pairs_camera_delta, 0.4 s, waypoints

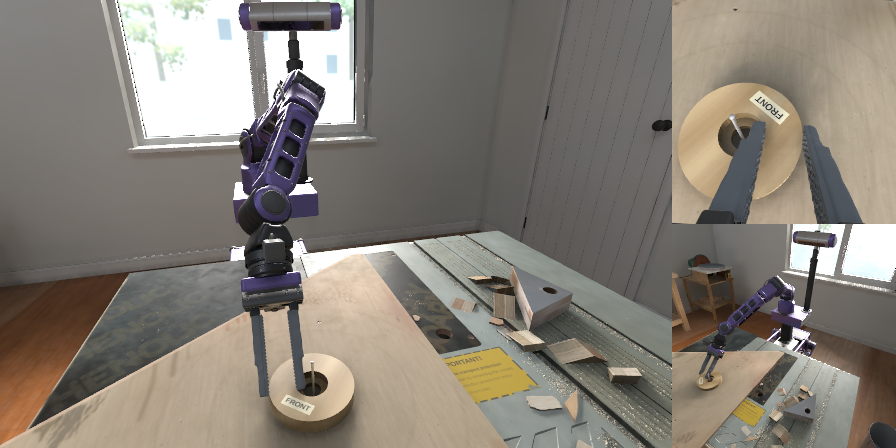R -69 202 427, 17 91 -39, -98 10 -19, 33. Camera 379, -1 -93 -36

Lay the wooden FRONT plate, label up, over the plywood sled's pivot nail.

position x=+0 y=+2 z=+1 rotation rx=+0.0 ry=-0.2 rz=+0.5 grip=+11
